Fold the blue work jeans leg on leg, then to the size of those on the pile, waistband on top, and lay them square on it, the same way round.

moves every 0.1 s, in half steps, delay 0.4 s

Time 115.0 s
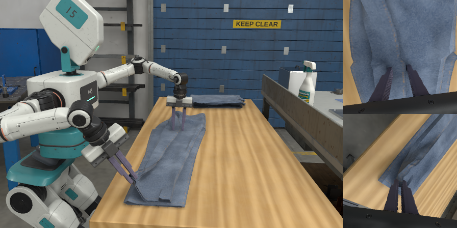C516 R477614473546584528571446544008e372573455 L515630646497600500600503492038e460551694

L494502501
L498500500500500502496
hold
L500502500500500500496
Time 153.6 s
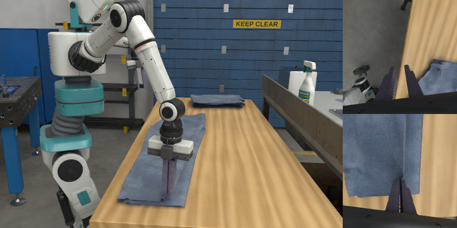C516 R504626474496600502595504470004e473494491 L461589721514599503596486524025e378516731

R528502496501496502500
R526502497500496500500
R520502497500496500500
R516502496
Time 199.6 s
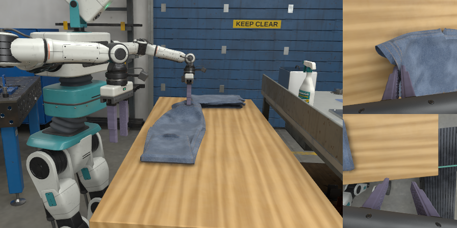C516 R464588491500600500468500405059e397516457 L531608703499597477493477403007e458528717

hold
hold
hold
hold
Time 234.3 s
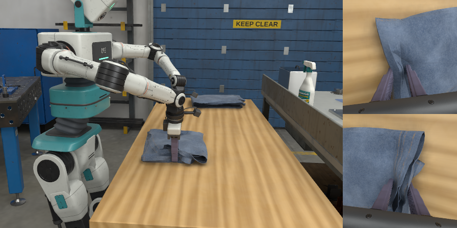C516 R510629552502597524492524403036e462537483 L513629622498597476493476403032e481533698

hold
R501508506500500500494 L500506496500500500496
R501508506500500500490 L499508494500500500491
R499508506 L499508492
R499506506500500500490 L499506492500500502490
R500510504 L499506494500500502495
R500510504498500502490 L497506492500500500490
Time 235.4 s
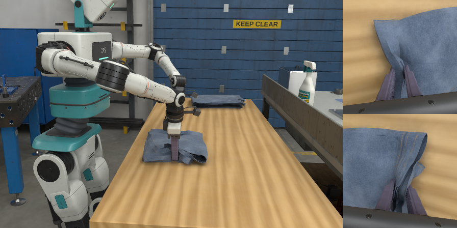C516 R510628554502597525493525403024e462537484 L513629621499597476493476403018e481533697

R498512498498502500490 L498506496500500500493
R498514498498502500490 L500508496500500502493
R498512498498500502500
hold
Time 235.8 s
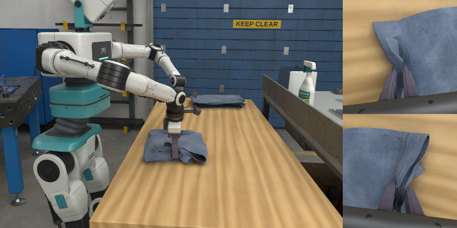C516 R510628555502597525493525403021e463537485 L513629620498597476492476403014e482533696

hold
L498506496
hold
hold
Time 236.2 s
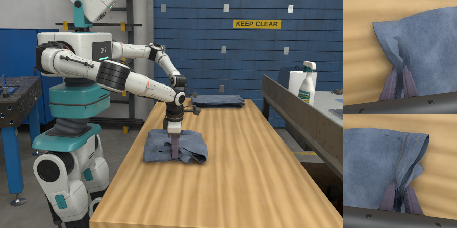C516 R510628555502597525493525403020e463536484 L513629620498597476492476403014e482533696

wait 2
R498502500 L500496496498500500500e502492498
R498488500500500502500 L498486498
R498482502502500502500 L498480498496500500500
R500476502 L500476498
R500472502504502500500 L500472498496500502500
R500470502 L500470498496500502500
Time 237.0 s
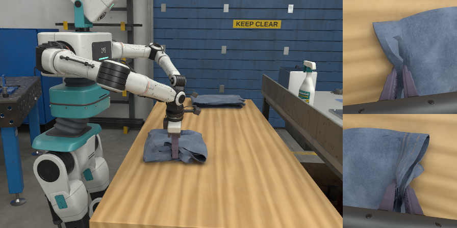C516 R510627555502597525493525403020e463536484 L513628620499597476492476403013e482532696

R502466502504500500500 L502466496496500500500
R502464502504500500500 L500466498496500500500
R500464502506500499500 L500466498496500500500
R500464502 L500464498496500500500
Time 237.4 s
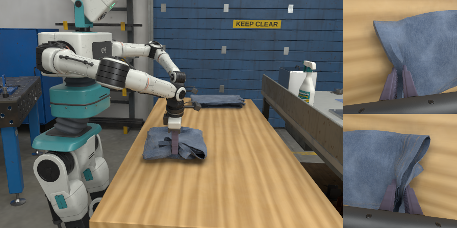C516 R510623555502596526492526404019e462534483 L512624620498596473493473404013e480530698

R500464500504500500500 L500464498
R500464500504500500500 L500466500498500500500
R500466500504500500500 L500466500496500500500
R500466500 L500466500
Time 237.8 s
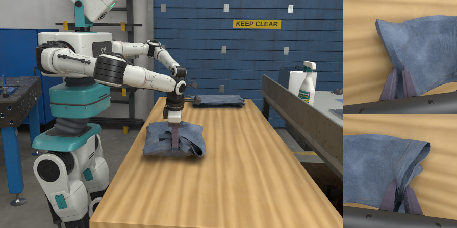C516 R510615555502596530492530405019e461532481 L512616619498595470493470405013e478528701

R500470500502500500500 L500470500498500500500
R500472500504500500500 L500472500498500500500
R500476500 L498476500
R500480500 L500482500
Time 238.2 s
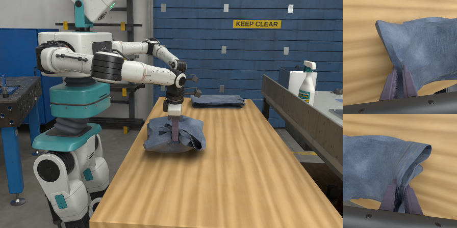C516 R510608556502595532493532406019e459529479 L513609619497595468493468406013e477526703

R500488498 L500490500
hold
hold
hold
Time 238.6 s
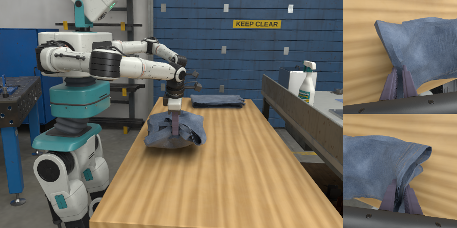C516 R510602556503594534493534406019e458527478 L512603618497594466493466406013e475525704

hold
hold
hold
hold
hold
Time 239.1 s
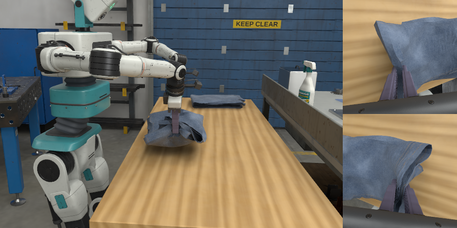C516 R510601556503594534493534406019e458526478 L513602618497594466493466406013e475524704

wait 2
R500486500 L498486502
R500474500 L498474502
R500462500 L500462500
R498458498 L500458500e496480502
R500456498 L500458502e494482505
R498458498 L500458502e494484505
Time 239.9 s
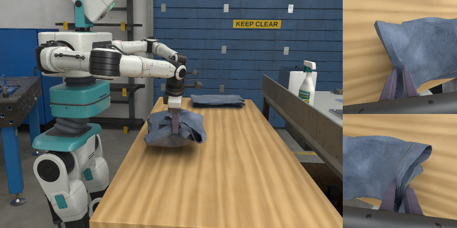C516 R510600556502594534493534406019e458526478 L512601618497594466493466406013e475524704

R500462500 L498462502e496486502
R498470500 L500470500e498488500
R500482500e498486500 L500484500
R500492498 L500494500
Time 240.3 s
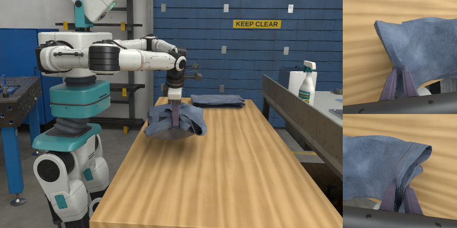C516 R510592556503594534493534406019e458523478 L513593618498594466493466406013e474521704

hold
hold
hold
hold
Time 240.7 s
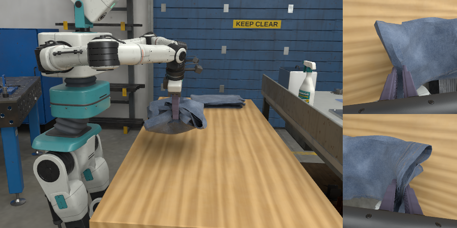C516 R510586556503594534493534406019e457520478 L512587618497594466493466406013e474519704

B500500504
B500500511
B500500517
L498498502498500500500 B500500523
R500498502 L498498504 B500500529
L498498504500500500500 B500500535
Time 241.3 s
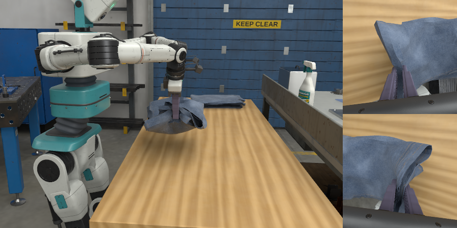C516 R510586556502594534493534406019e458519478 L512587618497594466493466406013e474519704

B500500541
B500500546
B500500551
B500500556
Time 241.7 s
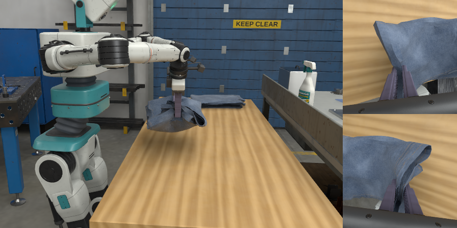C516 R512586564500594534499534406019e465519482 L510587626500594465500465406013e465519710

B500500561
B500500565
R500496500 B500500568
B500500572
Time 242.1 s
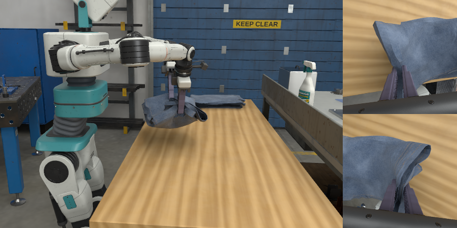C516 R515586580495594534512534407019e480519493 L504587641505594466513466407012e448519718

B500500575
L499498502500500500495 B500500578
L499498502500500500495 B500500580
R498498499 L497498501502500501495 B500500582
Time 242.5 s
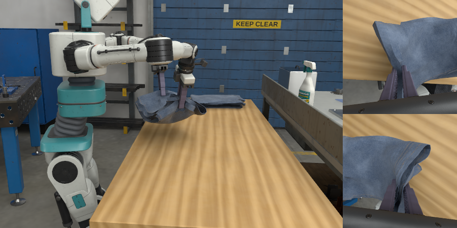C516 R515586603489594532530534411019e497519511 L492587661511594467530465411012e423519725

B500500584
B500500584
B500500585
B500500585
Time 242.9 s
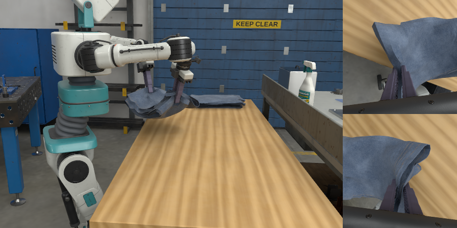C516 R509586630482594529550534420018e513519536 L473587681519594471550465421010e390519727

B500500584
B500500583
B500500582
B500500580
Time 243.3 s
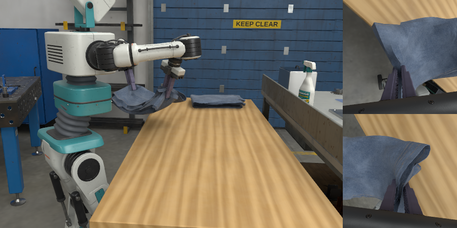C516 R495586657475594523569534436018e524519567 L448587697525594477569466436009e356519721

B500500577
B500500575
B500500572
B500500568
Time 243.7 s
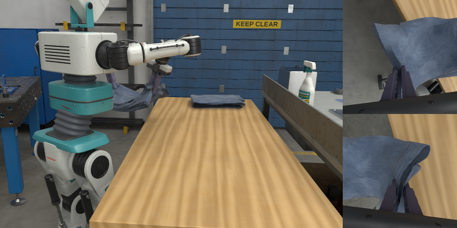C516 R475586679470594516583534455018e525519600 L419587706530594484583466455009e325519706

B500500564
B500500560
B500500555
B500500550
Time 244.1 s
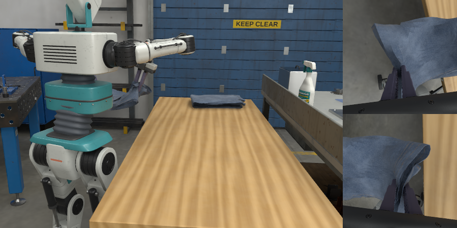C516 R453586695467594509591534475018e520519629 L392587708533594491591466476009e300519686

R504496500 B500500546
L500498500 B500500540
B500500534
B500500528
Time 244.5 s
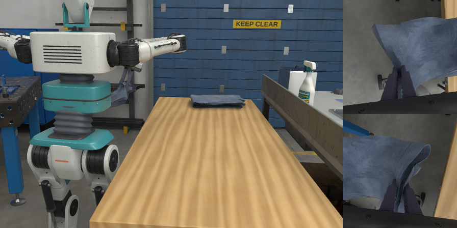C516 R433586703466594502594534492018e511519650 L371587705534594498594466493009e284519666

L500496500500500500500 B500500523
B500500516
R504498498 L502498500 B500500510
hold
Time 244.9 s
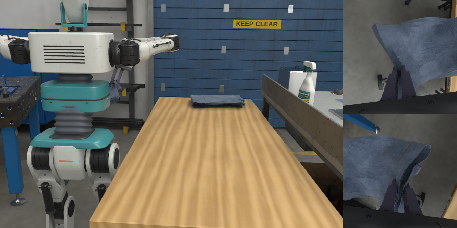C516 R419586706466594498594534504018e503519664 L357587701534594502594466504009e276519651

B503500501
B508500500
B515500500
B521500500
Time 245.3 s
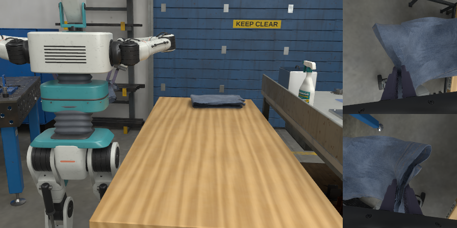C516 R413586707466594496594534509018e499519669 L351587698534594504593465509009e273519645

B527500500
B533500500
B538500500
R500498502 B543500501
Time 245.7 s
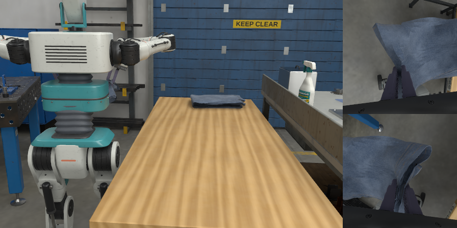C516 R413586710466594497594534509018e499519672 L351587701534594504593466509009e273519648

B547500501
L498498500 B552500500
B556500500
B560500501
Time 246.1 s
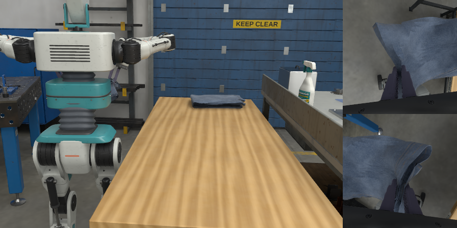C516 R413586724466594497594534509018e499519686 L351587715534594504593466509009e273519662

B563500501
B566500500
B569500500
B571500501
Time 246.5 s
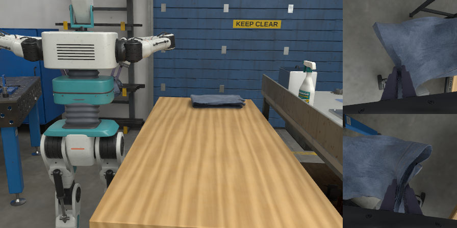C516 R412586747466594497594534509018e499519709 L351587738534594504593466509009e273519684

B572500501
B572500501
B573500500
B573500500
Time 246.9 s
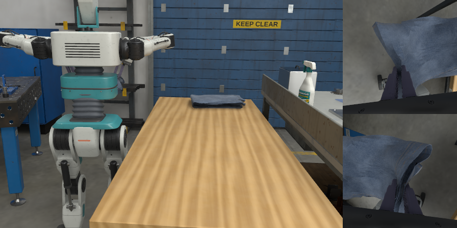C516 R412586775466594496594534509018e499519738 L351587766534594504593466510009e273519713

B572500501
B571500501
B570500501
B568500500
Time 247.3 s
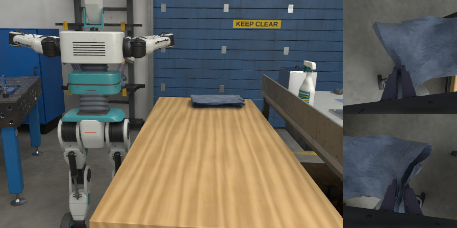C516 R412586807466594496593534510018e498519770 L350587798534594504593466510009e272519744

B565500500
B561500500
B558500501
B554500501
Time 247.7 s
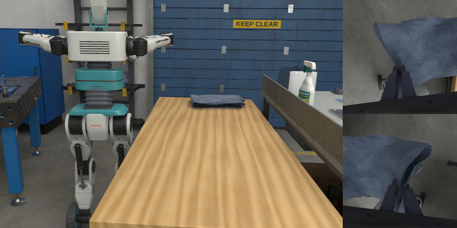C516 R411586839466594496593534510018e498519801 L350587829534594504593466510009e272519775

B550500501
B546500500
B541500500
B535500500
